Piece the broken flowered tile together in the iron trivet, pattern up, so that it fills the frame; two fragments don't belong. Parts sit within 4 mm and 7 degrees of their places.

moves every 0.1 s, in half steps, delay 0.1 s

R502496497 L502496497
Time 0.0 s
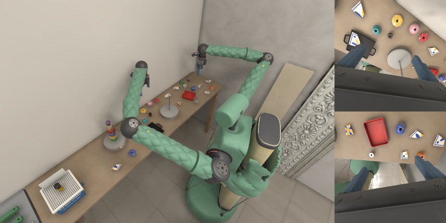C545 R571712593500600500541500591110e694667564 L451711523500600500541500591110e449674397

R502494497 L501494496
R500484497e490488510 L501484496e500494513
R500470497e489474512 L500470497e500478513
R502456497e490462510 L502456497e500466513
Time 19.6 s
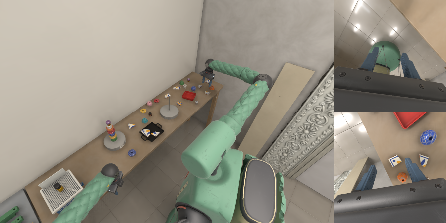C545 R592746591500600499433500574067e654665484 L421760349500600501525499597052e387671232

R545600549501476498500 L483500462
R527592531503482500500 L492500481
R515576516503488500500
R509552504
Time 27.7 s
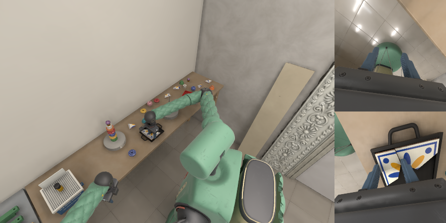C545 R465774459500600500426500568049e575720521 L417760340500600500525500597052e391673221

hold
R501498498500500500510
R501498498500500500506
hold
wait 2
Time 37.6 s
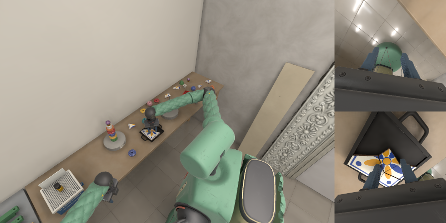C545 R466774469500600500598500519046e581717521 L417760340500600500525500597052e391673221

R528440519500494500500
R551434539500488500500
R577446561500478500500
R593470576500472500500
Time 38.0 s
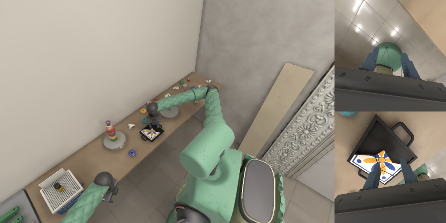C545 R473762476500600500597500526046e595706520 L417760340500600500525500597052e391672221

R603488586500466500500
R602494590500462500500
R598496589500460500500
R595498593500458500500e592432452
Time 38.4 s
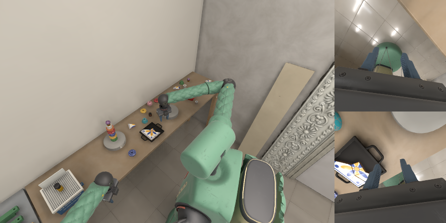C545 R494760494500600500587500550046e622686510 L417760340500600500525500597052e392673221

R590498593500458500500e575446454
R592496600503454500500
R588496599501454498500
R585496602501452498500
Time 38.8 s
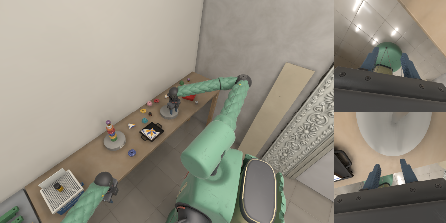C545 R514760515500600500566500575046e638673499 L417760340500600500525500597052e391673221

R581498602500452500500
R582496607502450501500e525484477
R579496610502448501500e520496483
R577496611503448500500
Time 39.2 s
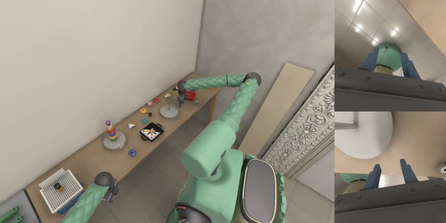C545 R530760535500600499540501591046e644668493 L417760340500600500525500597052e391673221

R573496613501448498500
R567496611501450498500
R567496614501450498500
R567496614502452501500e488526516
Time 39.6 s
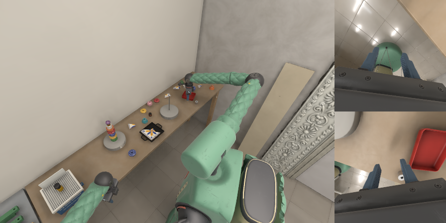C545 R547760563500600499499501600046e645668492 L417760340500600500525500597052e392673221

R566496615502454501500
R564496611503454500500
R566496615501454498500
R564496614501458498500
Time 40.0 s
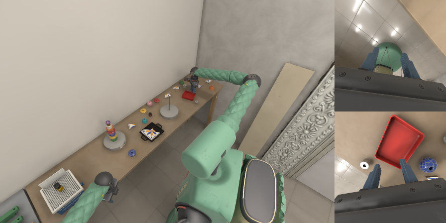C545 R560760585499600499469500595046e643672495 L417760340500600500525500597052e392673221

R564498614503460500500
R563500616503462500500
R563512613503464500500
R555530600501468498500
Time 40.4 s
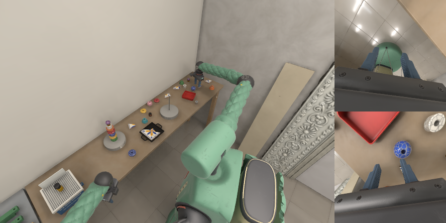C545 R576760613499600499440500580046e632681504 L417760340500600500525500597052e392673220

R541550571501476498500
R525562544503484500500
R513552520503490500500
R504534505
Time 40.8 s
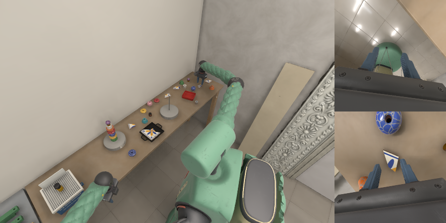C545 R584770627499600499428500570046e624688509 L417760341500600500525500597052e392673220

R500516497
hold
R500498497
hold
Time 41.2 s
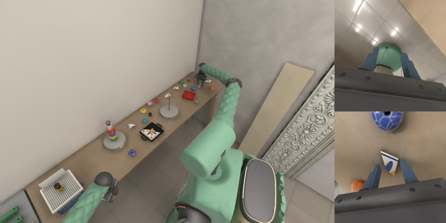C545 R584775628500600500427500569046e622690510 L417760340500600500525500597052e392673220

hold
hold
R497502498
R496510499
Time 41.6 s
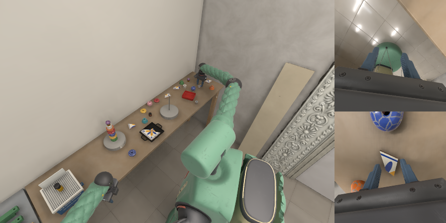C545 R584776628500600500427500569046e622690510 L417760340500600500525500597052e392673220

R496512499
R500508500
R501502498
R502498497500500500484
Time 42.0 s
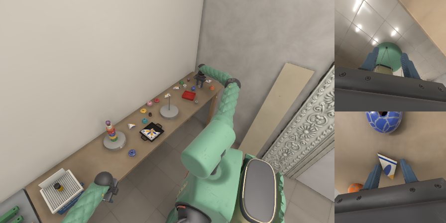C545 R583779628500600500427500568046e620691511 L417760340500600500525500597052e392673220

hold
R500498497
R500498497
hold
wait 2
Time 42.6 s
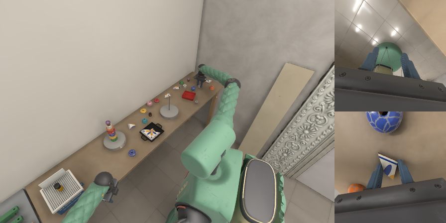C545 R583779628500600500427500568035e620691511 L417760340500600500525500597052e392673220

hold
R500480497
R498460493
R493432480500502500500
R485414461500504500500
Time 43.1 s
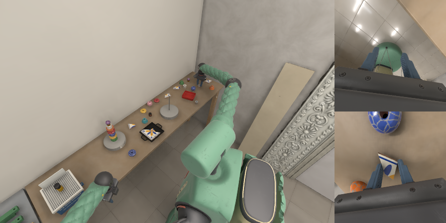C545 R582774627500600500427500569035e621690510 L417760341500600500525500597052e392673220

R469420431500508500500e549468469
R454440402500512500500
R446468389500512500500
R441488382499514502500
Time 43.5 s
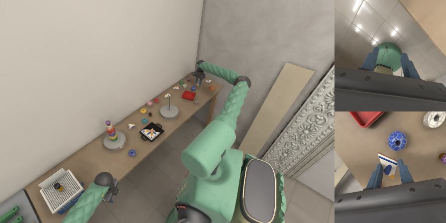C545 R575760611501600501432500573035e633681503 L417760340500600500525500597052e392673220

R440498384499514502500
R441498382499516502500
R441498380499516502500
R442496381497516500500e518488483
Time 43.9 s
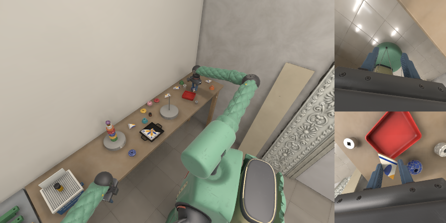C545 R562760587500600501441499580035e642672495 L417760340500600500525500597052e392673220

R441498380497518500500
R441498382499518502500
R438498380499518502500
R438498383499518502500
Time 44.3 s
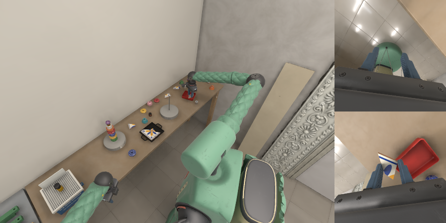C545 R548760559500600501453499588035e648667490 L417760340500600500525500597052e392673221

R435498383497520500500e494506508
R436498386497520500500e490512513
R435498388499520502500e481514518
R431498385500518500500e476518525
